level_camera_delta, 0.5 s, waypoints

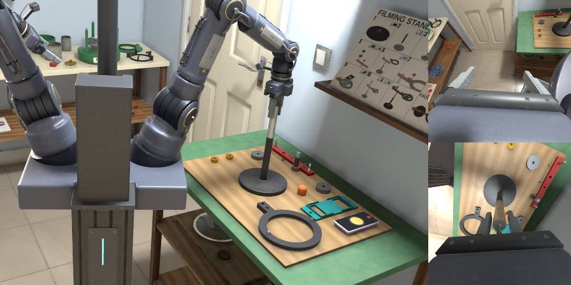R 273 642 1586, 0 100 0, 59 0 81, 35. L -503 523 1653, 54 64 55, 57 20 -80, 110. Base. Camera 1717, 4 44 90, 99 -10 0

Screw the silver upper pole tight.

R499500500501412500500 L500500500 B500500500
